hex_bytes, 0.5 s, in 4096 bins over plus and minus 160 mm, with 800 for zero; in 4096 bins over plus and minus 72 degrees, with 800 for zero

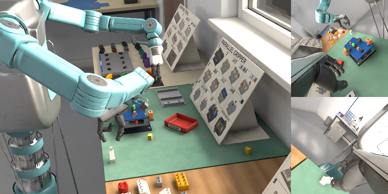R -159 680 1147, -5 100 -1, -99 -5 -12, 17, tips 15 25 124, 15 70 126, 6 43 74. L 2 641 1531, 0 100 0, -15 0 99, 20, tips 15 -29 124, 24 -64 126, 6 -65 125. Base. Camera 773, -3 42 91, 100 6 0

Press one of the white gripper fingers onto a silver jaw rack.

7E78228788048037DDD2B800800800800800800800800800800800800800800800C87800800800800800800800800800800800800
